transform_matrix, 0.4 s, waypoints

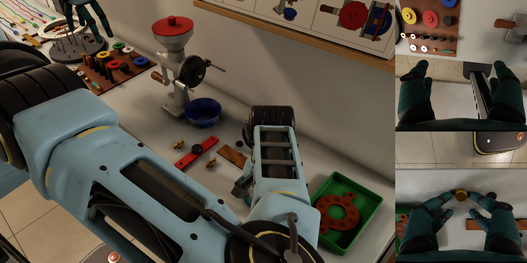R 349 -364 17, 0 0 -100, 10 99 0, 31, tips 19 -24 131, 19 24 131, -19 23 131, -19 -24 130. L 417 252 223, 0 0 -100, 0 -100 0, 112, tips 19 66 131, 19 -66 131, -19 -66 131, -19 66 131. Base. Camera -2 -539 595, 52 51 -69, 64 -76 -8
right matrix: -0.995 0.101 -0.001 0.349 0.101 0.995 -0.001 -0.364 0.001 -0.001 -1.000 0.017; gripper: 0.031; thumb: 0.019 -0.024 0.131; index: 0.019 0.024 0.131; middle: -0.019 0.023 0.131; ring: -0.019 -0.024 0.130
left matrix: 1.000 0.001 -0.002 0.417 0.001 -1.000 -0.001 0.252 -0.002 0.001 -1.000 0.223; gripper: 0.112; thumb: 0.019 0.066 0.131; index: 0.019 -0.066 0.131; middle: -0.019 -0.066 0.131; ring: -0.019 0.066 0.131
base: 0.000 0.000 0.000

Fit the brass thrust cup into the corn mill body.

right matrix: -0.995 0.101 0.001 0.349 0.101 0.995 -0.003 -0.364 -0.001 -0.003 -1.000 0.016; gripper: 0.024; thumb: 0.019 -0.020 0.131; index: 0.019 0.020 0.131; middle: -0.019 0.019 0.131; ring: -0.019 -0.020 0.130
left matrix: 1.000 0.001 -0.001 0.417 0.001 -1.000 -0.001 0.252 -0.001 0.001 -1.000 0.223
